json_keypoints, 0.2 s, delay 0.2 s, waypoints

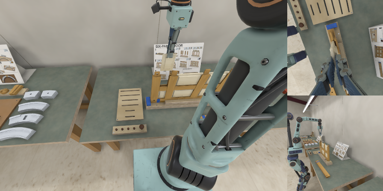R 460 -30 439, 0 0 -100, 100 -1 0, 6. Base. Camera -6 129 729, 61 -5 -79, -8 -100 0
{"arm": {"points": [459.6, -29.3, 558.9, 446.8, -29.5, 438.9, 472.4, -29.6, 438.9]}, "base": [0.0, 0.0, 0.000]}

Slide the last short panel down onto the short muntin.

{"arm": {"points": [459.4, -29.5, 548.9, 449.6, -29.4, 428.9, 469.7, -29.6, 428.9]}, "base": [0.2, 0.4, 0.000]}
